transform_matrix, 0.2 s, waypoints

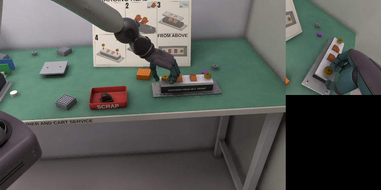R 606 -198 67, 12 4 -99, 54 -84 3, 32, tips 15 25 125, 22 73 126, 4 71 126, -13 70 122, -28 71 109. Base. Camera -110 -539 572, 69 42 -59, 49 -87 -4
matrix: 0.833 0.540 0.122 0.606 0.539 -0.841 0.044 -0.198 0.126 0.029 -0.992 0.067; gripper: 0.032; thumb: 0.015 0.025 0.125; index: 0.022 0.073 0.126; middle: 0.004 0.071 0.126; ring: -0.013 0.070 0.122; little: -0.028 0.071 0.109
base: 0.000 0.000 0.000

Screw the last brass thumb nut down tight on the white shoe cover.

matrix: 0.836 0.537 0.116 0.615 0.535 -0.843 0.044 -0.205 0.122 0.025 -0.992 0.065; gripper: 0.028; thumb: 0.015 0.024 0.124; index: 0.021 0.069 0.126; middle: 0.004 0.068 0.125; ring: -0.013 0.069 0.122
